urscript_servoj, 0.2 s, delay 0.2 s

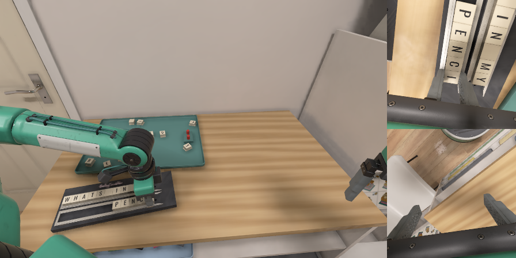R joints 108 52 -88 123 -72 97 -108, 454 -212 230, 0 0 -100, 0 100 0, 110. L joints 100 72 -113 139 81 -79 16, 372 297 39, 0 0 -100, 79 61 0, 25. Torso joints 589. Base. Head 25 38. Camera 133 37 554, 72 33 -61, 42 -91 0
servoj([1.8784, 0.9121, -1.5435, 2.1431, -1.2647, 1.6933, -1.8885]) # right
rq_move(0) # right
servoj([1.7409, 1.2484, -1.9789, 2.4269, 1.4148, -1.3728, 0.2714]) # left
rq_move(198) # left
set_torso([0.589])
set_base([0.000, 0.000, 0.0000])
set_head([0.4352, 0.6553])

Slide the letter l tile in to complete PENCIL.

servoj([1.7411, 1.2476, -1.9785, 2.4265, 1.4164, -1.3733, 0.2714]) # left
rq_move(163) # left
set_base([0.000, 0.000, 0.0001])
set_head([0.4335, 0.6553])
